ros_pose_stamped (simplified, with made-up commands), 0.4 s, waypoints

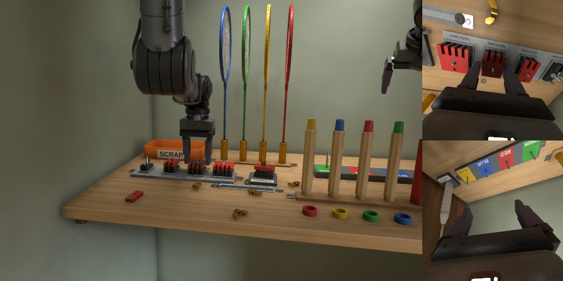R 460 -256 268, 57 -8 -82, 16 99 2, 94. L 443 287 51, 1 0 -100, 0 100 0, 53. Base. Camera -450 80 318, 96 18 -22, 19 -98 1
right_pose: {position: {x: 0.4603, y: -0.2557, z: 0.2678}, orientation: {x: 0.079, y: 0.950, z: -0.016, w: 0.301}}
right_gripper: {position: 0.0940}
left_pose: {position: {x: 0.4429, y: 0.2868, z: 0.0505}, orientation: {x: -0.002, y: 1.000, z: 0.001, w: 0.004}}
left_gripper: {position: 0.0527}
base: {forward: 0.0000, left: 0.0000, turn_left: 0.000}

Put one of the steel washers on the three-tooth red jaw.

right_pose: {position: {x: 0.4604, y: -0.2557, z: 0.2679}, orientation: {x: 0.079, y: 0.950, z: -0.016, w: 0.301}}
left_pose: {position: {x: 0.4280, y: 0.2950, z: 0.0721}, orientation: {x: -0.052, y: 0.999, z: 0.000, w: 0.001}}
base: {forward: 0.0001, left: 0.0000, turn_left: 0.000}
